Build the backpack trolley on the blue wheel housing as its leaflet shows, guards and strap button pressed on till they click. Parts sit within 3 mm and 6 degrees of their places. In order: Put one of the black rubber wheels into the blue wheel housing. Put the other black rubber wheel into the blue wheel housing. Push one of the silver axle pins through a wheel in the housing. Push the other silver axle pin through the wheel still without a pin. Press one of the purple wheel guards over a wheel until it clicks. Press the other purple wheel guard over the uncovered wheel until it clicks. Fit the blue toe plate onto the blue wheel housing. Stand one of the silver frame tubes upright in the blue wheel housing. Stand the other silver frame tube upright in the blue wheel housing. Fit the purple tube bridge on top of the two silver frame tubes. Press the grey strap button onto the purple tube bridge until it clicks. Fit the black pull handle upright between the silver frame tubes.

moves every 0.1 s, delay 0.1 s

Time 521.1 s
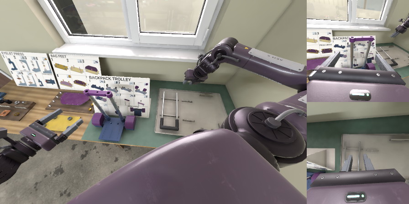C554 R557618372489591539599513498033e616548292 L413596303539522590592500460110e383548171 E470554

R552526483500522496500
R550526479500522496500
R549527476501522495500
R546527473502522495500
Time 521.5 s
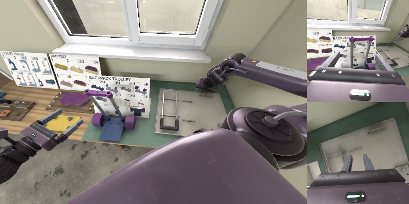C554 R580630365508592539593508465033e619545282 L413596304539522590592500460110e383548172 E470554

R544527470502521495500e502494485
R541527466502520495500e502497486
R538526463502520495500e501496488
R535524460503518495500e501495488
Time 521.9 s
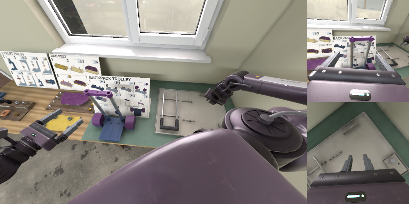C554 R600643353527589536577502437033e620542275 L413596304539522590592500460110e383548172 E470554

R532524456503517495500
R529524453503517495500
R527522453503515495500e500496496
R522518461502512495500e500499498
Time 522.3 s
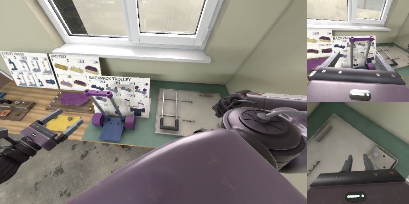C554 R615654334543585530557500418033e620540270 L413596304539522590592500460110e383548172 E470554

R516513472501509497500e500501501
R509508485501505498500
R503504495
R501501499500500500500
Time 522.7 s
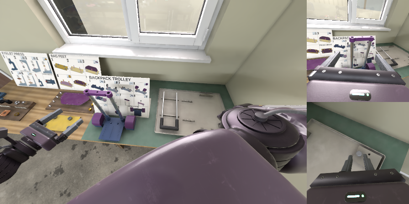C554 R622660322551582526545500411033e620539270 L413596304539522590592500460110e383548172 E470554

hold
hold
R500499499
hold
hold
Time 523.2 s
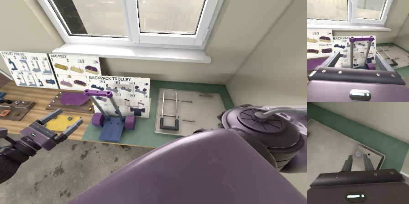C554 R622660321551582526545500411033e620539271 L413596304539522590592500460110e383548172 E470554

R499500499
R498500499
hold
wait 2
R503506499
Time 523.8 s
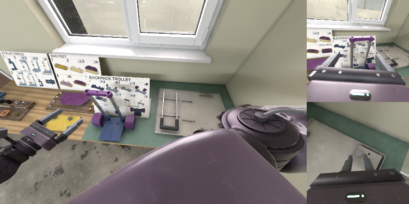C554 R622660321551582526545500411033e620539271 L413596304539522590592500460110e383548172 E470554

R507512500
R509515502
R508515503
R507512503e498505517
